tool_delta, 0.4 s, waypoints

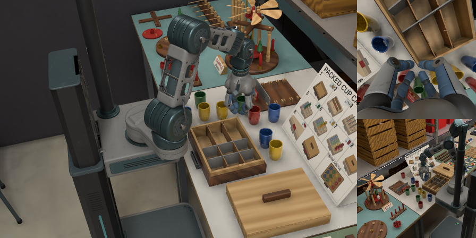R 155 1017 1306, -1 100 0, -49 -1 87, 21, tips 0 -20 158, 20 0 158, 0 20 158, -20 0 158. Base. Camera 1142, -5 63 78, 100 7 0

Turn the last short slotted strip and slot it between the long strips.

R420550499500500552501t500500500i500500500m500500500r500500500
